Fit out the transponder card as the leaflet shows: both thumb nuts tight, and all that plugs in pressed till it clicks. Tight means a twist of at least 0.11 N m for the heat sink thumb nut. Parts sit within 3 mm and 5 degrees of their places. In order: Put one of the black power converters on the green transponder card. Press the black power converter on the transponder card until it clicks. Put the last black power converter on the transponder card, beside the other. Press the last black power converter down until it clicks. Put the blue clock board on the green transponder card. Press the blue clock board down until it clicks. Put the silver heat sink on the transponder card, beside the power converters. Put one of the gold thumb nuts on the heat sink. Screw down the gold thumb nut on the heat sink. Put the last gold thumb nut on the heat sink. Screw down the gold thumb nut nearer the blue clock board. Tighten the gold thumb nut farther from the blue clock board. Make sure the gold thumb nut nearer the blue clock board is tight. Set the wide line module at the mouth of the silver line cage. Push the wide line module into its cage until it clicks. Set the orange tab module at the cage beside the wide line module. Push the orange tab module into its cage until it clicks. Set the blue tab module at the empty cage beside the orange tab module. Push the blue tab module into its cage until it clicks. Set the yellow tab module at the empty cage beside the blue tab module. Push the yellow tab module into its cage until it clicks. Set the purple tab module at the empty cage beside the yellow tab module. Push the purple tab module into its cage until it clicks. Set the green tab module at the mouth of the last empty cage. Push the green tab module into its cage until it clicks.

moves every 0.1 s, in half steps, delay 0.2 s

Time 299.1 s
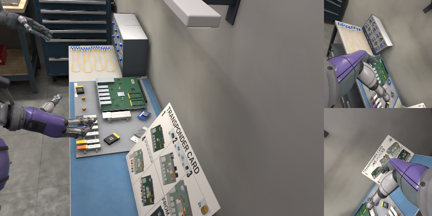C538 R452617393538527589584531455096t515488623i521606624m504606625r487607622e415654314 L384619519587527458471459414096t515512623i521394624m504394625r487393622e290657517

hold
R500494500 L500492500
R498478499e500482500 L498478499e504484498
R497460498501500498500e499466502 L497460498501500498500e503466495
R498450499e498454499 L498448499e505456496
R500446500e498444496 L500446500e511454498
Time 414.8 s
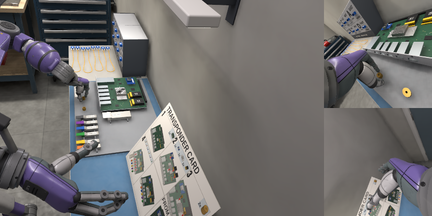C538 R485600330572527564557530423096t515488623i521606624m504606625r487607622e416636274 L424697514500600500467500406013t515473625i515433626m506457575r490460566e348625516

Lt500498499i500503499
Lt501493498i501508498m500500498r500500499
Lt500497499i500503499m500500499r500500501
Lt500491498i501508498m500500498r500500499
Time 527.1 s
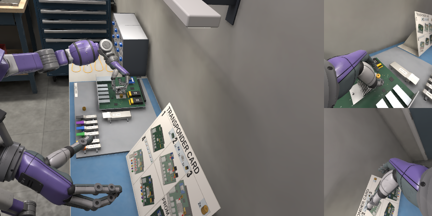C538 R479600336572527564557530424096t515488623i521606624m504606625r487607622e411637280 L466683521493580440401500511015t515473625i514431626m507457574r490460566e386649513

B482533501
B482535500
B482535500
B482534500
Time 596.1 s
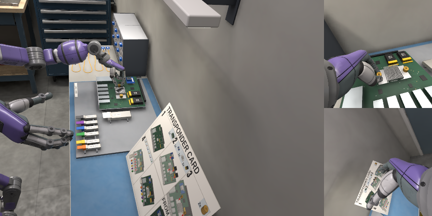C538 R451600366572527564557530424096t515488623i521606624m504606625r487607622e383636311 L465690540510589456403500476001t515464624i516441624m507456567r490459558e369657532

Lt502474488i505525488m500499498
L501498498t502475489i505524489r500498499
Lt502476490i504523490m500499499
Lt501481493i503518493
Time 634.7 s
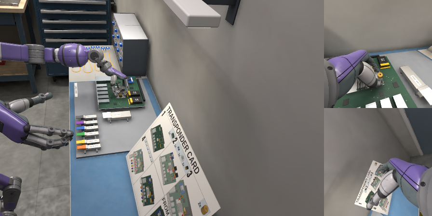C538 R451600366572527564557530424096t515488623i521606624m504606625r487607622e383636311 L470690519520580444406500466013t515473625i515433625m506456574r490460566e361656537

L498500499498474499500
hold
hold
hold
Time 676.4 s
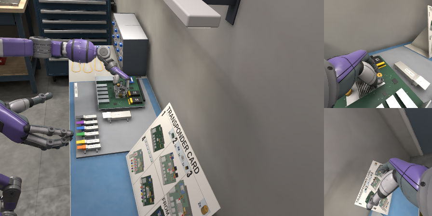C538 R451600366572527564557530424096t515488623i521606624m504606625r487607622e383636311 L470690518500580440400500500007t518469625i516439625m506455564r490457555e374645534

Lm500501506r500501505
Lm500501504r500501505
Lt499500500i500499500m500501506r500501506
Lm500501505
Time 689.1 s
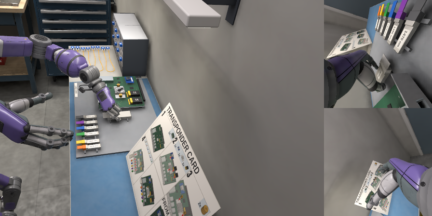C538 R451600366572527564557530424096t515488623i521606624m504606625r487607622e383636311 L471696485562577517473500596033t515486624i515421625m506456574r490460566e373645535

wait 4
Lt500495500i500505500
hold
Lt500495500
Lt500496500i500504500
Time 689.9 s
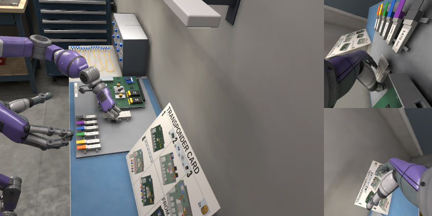C538 R451600366572527564557530424096t515488623i521606624m504606625r487607622e383636311 L471697485562577517473500596029t515484624i515423625m506456574r490460566e373645535

Lt500496500i500504500
Lt500501500i500501500
Lt500494499i501506499m500500499r500500499
Lt501486497i502513497m500500497r500500497
Lt501480496i502518496
Lt501481496m500500497r500500497
L500488500t501480496i502519496m500500497r500500497
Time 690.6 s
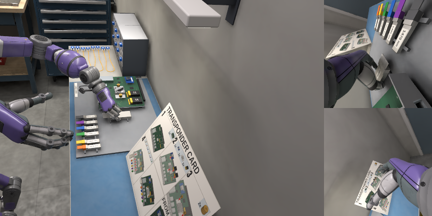C538 R451600366572527564557530424096t515488623i521606624m504606625r487607622e383636311 L471697485562577517473500596023t515480624i516428625m506456572r490460564e373645535

L500466500m500500497
L493440510m500500497r500499497
L477424525m500500497r500499497
L457428543
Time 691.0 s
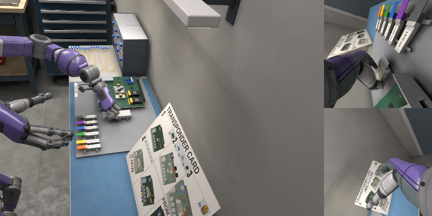C538 R451600366572527564557530424096t515488623i521606624m504606625r487607622e383636311 L471692486562577517473500596022t515479624i515428625m507456569r490460561e372642536

L439456562500502500500m500500497r500499497e430468546
L428480574e416474546
L422494582
L422500582m500499498r500499499
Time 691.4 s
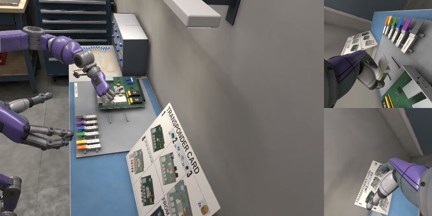C538 R451600366572526564557530424096t515488623i521606624m504606625r487607622e383637311 L461679496562576517474500596022t515479624i515428625m507456565r490458557e358636546

L423502580
L422500582
L422500579499502502500
L421502581
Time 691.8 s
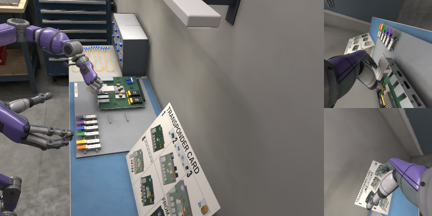C538 R451600366572526564557530424096t515488623i521606624m504606625r487607622e383637311 L444679514562576517474500597022t515479624i515428625m507455563r490457556e338633552

L423502580
L427502578
L427508578
L434520569500502500500
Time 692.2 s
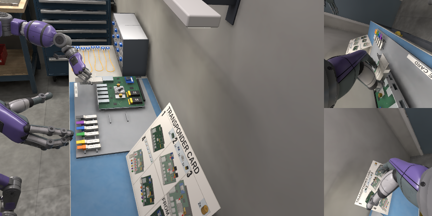C538 R451600366572526564557530424096t515488623i521606624m504606625r487607622e383637311 L427679532562577516475501597022t515479624i515428625m507455563r490457556e320627553

L447540553
L468552534
L488554516502500501500
L504542505
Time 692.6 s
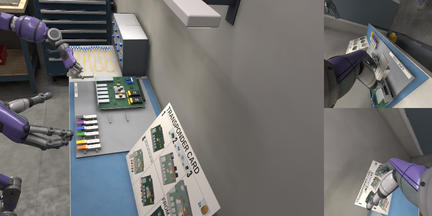C538 R451600366572526564557530424096t515488623i521606624m504606625r487607622e383637311 L414685545562577515476501597022t515479624i515428625m507455563r490457556e313624552

L513524502
L512510501
hold
hold
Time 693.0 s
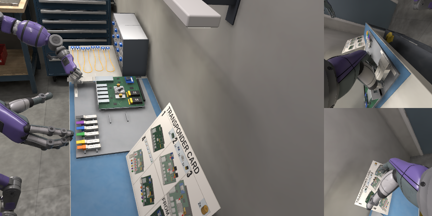C538 R451600366572527564557530424096t515488623i521606624m504606625r487607622e383636311 L415693547562577515476500597022t515479624i515428625m507455563r490457556e316626552

hold
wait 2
L505500503
L507498505497500500500
L508498503
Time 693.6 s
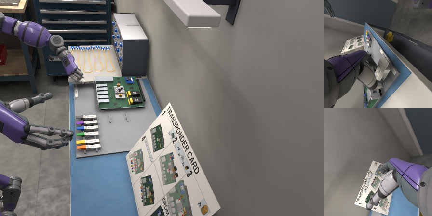C538 R451600366572527564557530424096t515488623i521606624m504606625r487607622e383636311 L416693547562577516475500597022t515479624i515428625m507455563r490457556e316627552

L506500502
L508500503
L510498503
L510498503
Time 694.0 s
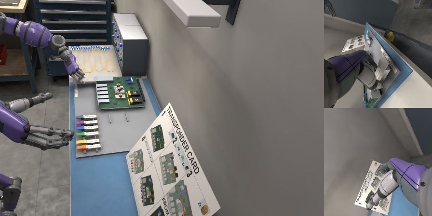C538 R451600366572527564557530424096t515488623i521606624m504606625r487607622e383636311 L418693548562577515476501597022t515479624i515428625m507455563r490457556e318628552

L509500501
L504500501
hold
hold
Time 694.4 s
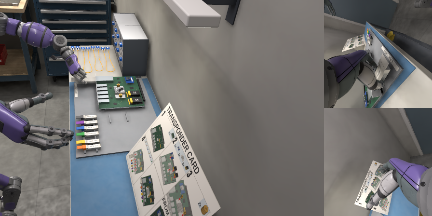C538 R451600366572527564557530424096t515488623i521606624m504606625r487607622e383636311 L419693548562577515475501597022t515479624i515428625m507455563r490457556e319629552

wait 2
L510500503
L521500505t502481495i502519495
L527500507
L529498508e526506501
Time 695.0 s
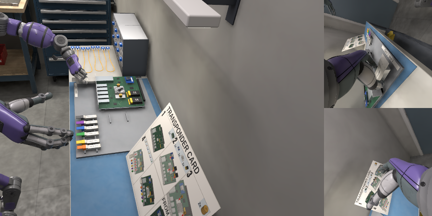C538 R451600366572527564557530424096t515488623i521606624m504606625r487607622e383636311 L422693548562577514476501597022t516479624i515428625m507455563r490457556e321630553

L527498507
L525498506
L518500506
L514500505
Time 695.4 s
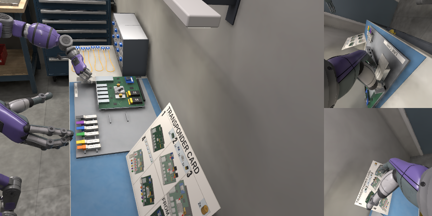C538 R451600366572527564557530424096t515488623i521606624m504606625r487607622e383636311 L427693550562578514476501597022t516479624i515428625m507455563r490457556e326632553

hold
hold
hold
Lt500490498i501510498
Lt499500500i500501500
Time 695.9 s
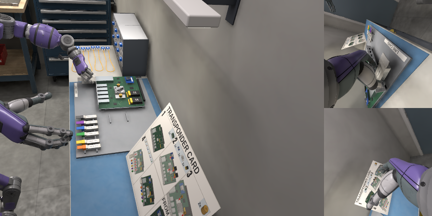C538 R451600366572526564557530424096t515488623i521606624m504606625r487607622e383637311 L428693550561578514476501597022t517479624i516428625m507455563r490457556e327632553

Lt500501500i500499500
Lt500502500i500499500
Lt500502500i500498500
Lt500502500i500498500
Lt500503500i500497500
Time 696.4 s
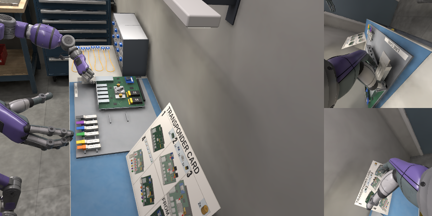C538 R451600366572527564557530424096t515488623i521606624m504606625r487607622e383637311 L429693550562577515476501597026t518481624i516426625m507455563r490457556e328632553

L500500500t499503500m500501504r500501503
Lt498502500i500498500m500502507r500502506
Lm500502507r500503507
Lm500500506r500501506
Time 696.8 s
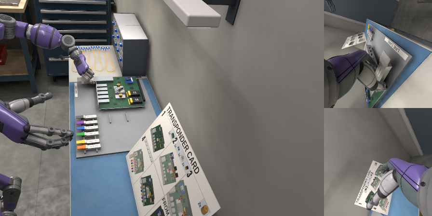C538 R451600366572527564557530424096t515488623i521606624m504606625r487607622e383637311 L429693550562577515475501597030t517484624i516423625m507456565r490458557e328632553

Lm500499505r500500504
Lt499500500i499499500r500500503
hold
L500496500
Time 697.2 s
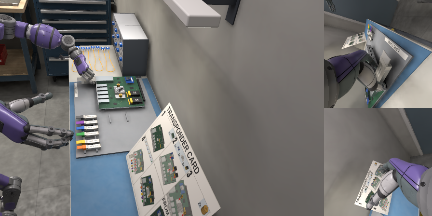C538 R451600366572527564557530424096t515488623i521606624m504606625r487607622e383637311 L429693550562577515476501597030t516485624i516422625m507456573r490460564e328632553

L500490500
L500480500
L500468500
L500464500
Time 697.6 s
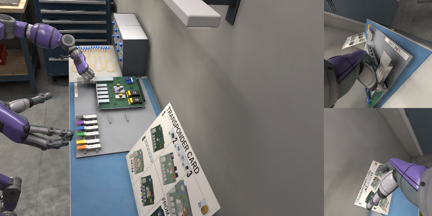C538 R451600366572527564557530424096t515488623i521606624m504606625r487607622e383637311 L429691550562577515476501597031t515485624i515421625m507456574r490460566e327632553

L500470500
L500480500
L500490500
hold
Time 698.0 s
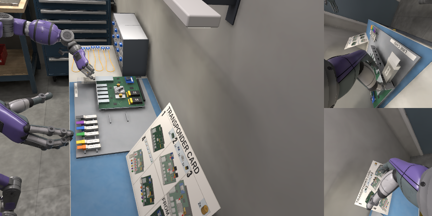C538 R451600366572527564557530424096t515488623i521606624m504606625r487607622e383637311 L429685550562577515475501597031t515485624i515421625m507456574r490460566e326630553

hold
hold
L500498497497488505500t500506500i500495500
L500496497495474511500t500511500i500489500
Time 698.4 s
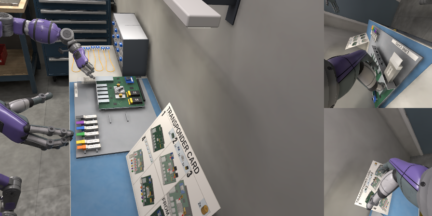C538 R451600366572527564557530424096t515488623i521606624m504606625r487607622e383637311 L429684550562577515476501597031t515485624i515421625m507456574r490460566e326630553

L496494495490458517500t500516500i500484500
L495494494486444520500t500518500i500483500
L493494495483440520500t500518499i501484498
L493496495479438519500
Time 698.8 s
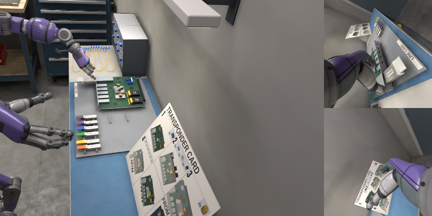C538 R451600366572527564557530424096t515488623i521606624m504606625r487607622e383637311 L428683550546585525448503585056t515501624i514404626m507456574r490460566e323628553

L493498495476436517500
L492500497475436514500
L491500499475438511500
L491498499473438508500
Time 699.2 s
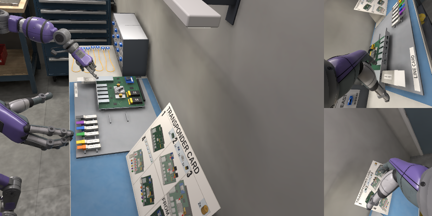C538 R451600366572527564557530424096t515488623i521606624m504606625r487607622e383636311 L425683549522594527415505552070t515512623i516399625m507456574r490460566e322626553

L491500499472440505500
L490502500473442503500
L490502500476446500500
L493502500478452497500
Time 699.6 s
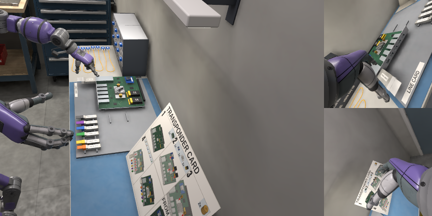C538 R451600366572527564557530424096t515488623i521606624m504606625r487607622e383636311 L423683548508599514401507509070t515512623i516399625m507456574r490460566e321626553

L496506499483462496500
L497512500488470496500
L497522500492482497500
L498530499
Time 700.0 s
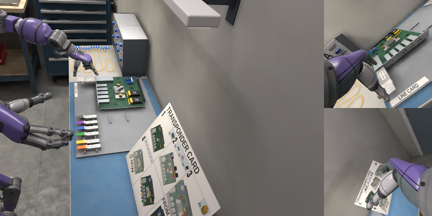C538 R451600366572527564557530424096t515488623i521606624m504606625r487607622e383637311 L421685548508600503403509478070t515512623i516399625m507456574r490460566e320626553

L500526500
L500516500
L500508500i500495498
Li500495498
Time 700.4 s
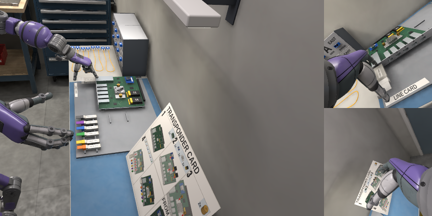C538 R451600366572527564557530424096t515488623i521606624m504606625r487607622e383637311 L421690548509600502404509475070t515512623i516398625m507456574r490460566e321627553

Li499495498
Li499494498
hold
Li500498499
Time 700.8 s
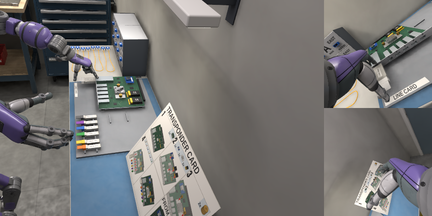C538 R451600366572527564557530424096t515488623i521606624m504606625r487607622e383637311 L421690548509600502404509475071t515512623i515396624m507456574r490460566e321627553

L500500500
hold
hold
hold
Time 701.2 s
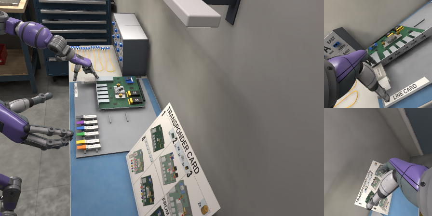C538 R451600366572527564557530424096t515488623i521606624m504606625r487607622e383637311 L421690548509600502404509475071t515512623i515397624m507456574r490460566e321627553

hold
Li501496499
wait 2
Li500499500
Lt500491501i499504501
L502500501i499510502
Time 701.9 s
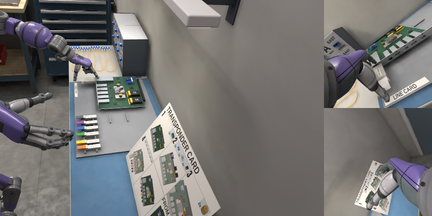C538 R451600366572527564557530424096t515488623i521606624m504606625r487607622e383637311 L421690548509600502404509475072t515512623i516394624m507456574r490460566e321627553

L504500501501502498500t500492501i500509501
L506500502t500494501i500506501
L506500502t501474502i501523503m500500498r500500499
Lt502448497i503547499m500500497r500500497
Lt505426483i506568485m500500497
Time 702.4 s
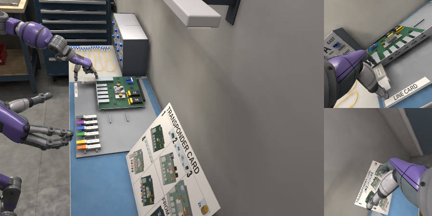C538 R451600366572527564557530424096t515488623i521606624m504606625r487607622e383637311 L422690548509600503403510476064t515508623i515401625m507456574r490460566e321628553

Lt505432481i507568482m500500497r500500497
L498504499t505443478i507568475m500500497r500500497
Lt500511498i501508499m500500504r500500503
Lt500521498i501504500
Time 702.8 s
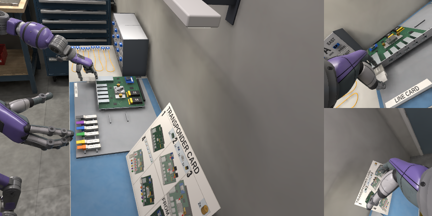C538 R451600366572527564557530424096t515488623i521606624m504606625r487607622e383637311 L422690548511599503403511476036t515482626i514406626m507456570r490460562e321628553

Lt500526497i500502500
Lt500517498
L498502499499500502500t500503500i500502500r500500501
L502500501t500494502
